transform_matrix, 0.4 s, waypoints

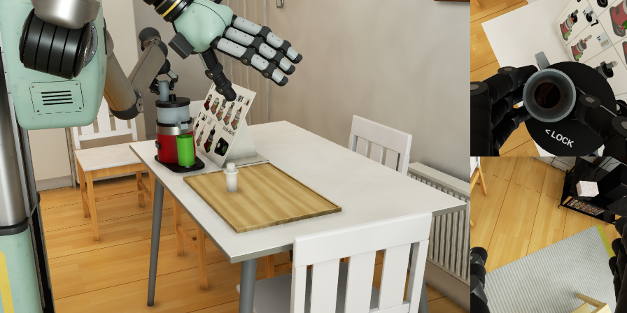R 393 -461 527, 67 2 -74, 44 -81 38, 126, tips 0 -75 145, 23 74 147, 0 74 147, -23 74 147. L 289 890 286, 15 54 -83, 96 -28 -1, 36, tips 0 27 145, 23 -19 145, 0 -26 147, -23 -20 146. Base. Camera 239 -1326 680, 13 95 -30, 99 -15 -5
right matrix: 0.599 0.440 0.669 0.393 0.581 -0.814 0.015 -0.461 0.551 0.379 -0.743 0.527; gripper: 0.126; thumb: 0.000 -0.075 0.145; index: 0.023 0.074 0.147; middle: 0.000 0.074 0.147; ring: -0.023 0.074 0.147
left matrix: 0.237 0.959 0.155 0.289 0.791 -0.283 0.542 0.890 0.563 -0.006 -0.826 0.286; gripper: 0.036; thumb: 0.000 0.027 0.145; index: 0.023 -0.019 0.145; middle: 0.000 -0.026 0.147; ring: -0.023 -0.020 0.146
base: 0.000 0.000 0.000

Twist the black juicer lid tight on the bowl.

right matrix: 0.598 0.440 0.669 0.392 0.581 -0.814 0.016 -0.461 0.552 0.380 -0.743 0.527
left matrix: 0.462 0.831 0.311 0.295 0.681 -0.557 0.475 0.898 0.568 -0.008 -0.823 0.285; gripper: 0.021; thumb: 0.000 0.007 0.138; index: 0.023 -0.011 0.142; middle: 0.000 -0.008 0.141; ring: -0.023 -0.012 0.144
